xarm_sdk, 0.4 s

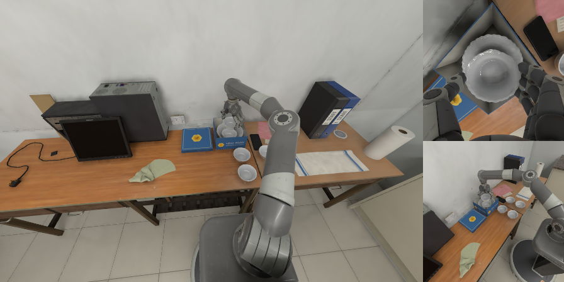R 793 -64 939, 9 -8 -99, -71 -70 0, 111, tips 0 -71 176, 30 58 178, 0 63 178, -30 56 179. Base. Head -5 48. Camera 19 150 1602, 67 -6 -74, -9 -100 0
arm.set_servo_cartesian([793.0, -63.8, 938.9, -179.8, -6.9, -45.5])
arm.set_gripper_position(618)
arm.move_thumb(0.0, -70.9, 175.8)
arm.move_index(30.3, 58.3, 178.1)
arm.move_middle(0.0, 63.2, 177.7)
arm.move_ring(-30.3, 55.6, 178.6)
base.move(0.0, 0.0, 0.0)
head.move(-5.1, 48.0)

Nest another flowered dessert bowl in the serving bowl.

arm.set_servo_cartesian([793.1, -63.9, 872.7, -179.8, -6.9, -45.5])
arm.set_gripper_position(536)
arm.move_thumb(0.0, -62.8, 176.8)
arm.move_index(30.3, 55.8, 178.1)
arm.move_middle(0.0, 55.0, 178.8)
arm.move_ring(-30.3, 54.6, 178.4)
base.move(0.2, 0.0, 0.0)
